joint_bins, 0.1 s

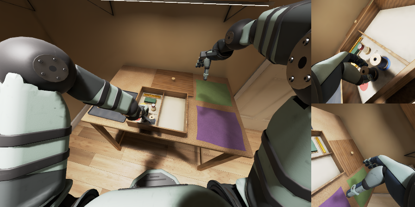R joints 164 -15 -28 102 -35 -26 10, 529 -239 299, 0 0 -100, 100 0 0, 81, tips 13 -10 103, 18 89 104, 3 90 105, -11 90 102. L joints 137 -5 30 121 22 18 5, 466 39 42, 0 2 -100, -96 27 1, 24, tips 12 -20 104, 20 -54 105, 5 -58 105, -8 -36 47. Torso joints 629. Base. Head -3 51. Camera 129 -5 577, 63 -4 -78, -6 -100 0

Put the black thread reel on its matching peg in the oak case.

128 128 128 128 128 128 128 255 128 128 128 128 128 128 128 128 128 128 128 128 128 128 128 128 128 128 128 78 128 128 128 128 128 128 128 128 128 128 128 128 128 128 128 128 128 128
